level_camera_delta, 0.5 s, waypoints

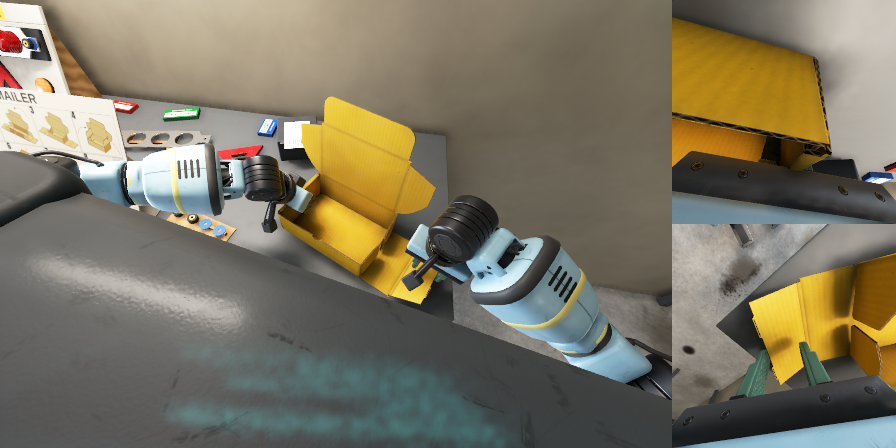R 191 531 245, 7 99 15, -81 -3 58, 42. L -81 564 452, 29 86 43, -82 -1 57, 9. Base. Head 21 56. Camera 586, 0 83 56, 100 0 0

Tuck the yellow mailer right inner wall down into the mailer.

R439473542516500521498 L500516498503500498499 B500500500
